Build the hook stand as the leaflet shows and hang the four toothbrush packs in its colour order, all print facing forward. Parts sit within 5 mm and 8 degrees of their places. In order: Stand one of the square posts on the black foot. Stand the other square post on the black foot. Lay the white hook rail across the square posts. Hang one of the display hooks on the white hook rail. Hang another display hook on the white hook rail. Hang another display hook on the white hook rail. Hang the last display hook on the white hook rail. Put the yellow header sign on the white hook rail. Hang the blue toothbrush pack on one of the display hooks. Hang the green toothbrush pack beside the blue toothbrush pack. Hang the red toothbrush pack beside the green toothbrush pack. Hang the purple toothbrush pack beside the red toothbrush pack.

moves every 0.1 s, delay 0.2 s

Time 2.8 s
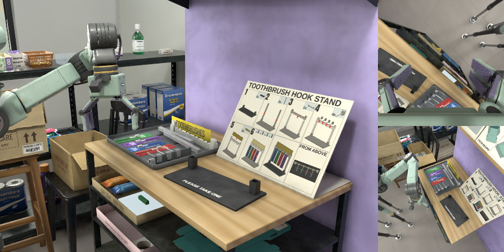C518 R446576488505600492402507519120e409544571

hold
B501501496
B502505487
B505510474
B508515460
B511520448
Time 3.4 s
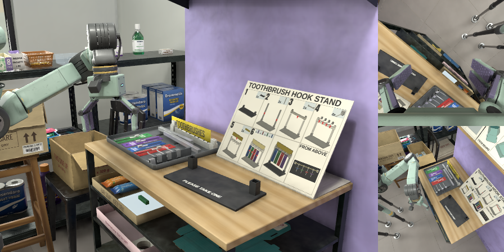C518 R445576485505600492403507523120e411544570

B512523439
B514525432
B515527426
B516528424
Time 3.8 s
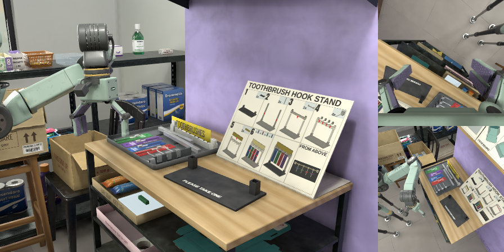C518 R440576472503600491408507539120e422544561

B515528425
B514526430
B513524434
B512520444
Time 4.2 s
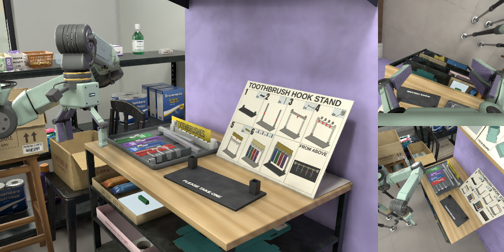C518 R431576456501600491419507558120e432544547

B510517454
B507512467
B503507480
hold
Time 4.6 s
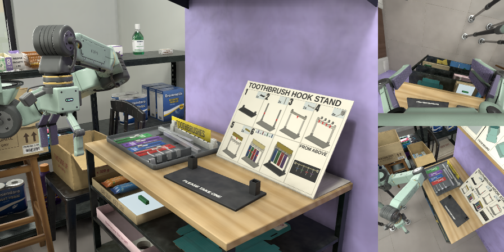C518 R424576447500600490428507569120e438544538

hold
hold
hold
hold
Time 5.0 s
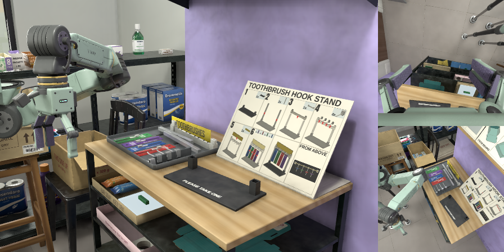C518 R423576446500600490428507570120e438544536

R506500512500496498460
R513501526500493495460
R519501540499489493460
R522502547500487492460
